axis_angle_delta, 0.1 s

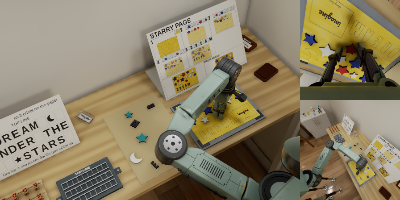R 632 -219 880, 0 0 -100, -30 95 0, 42. Base. Camera 112 531 2147, 48 -36 -80, -65 -76 -5

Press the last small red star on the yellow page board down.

position: -0.1 0.3 1.0; rotation: 0.90 0.44 0.00 0.5
base: 0.0 0.0 0.0
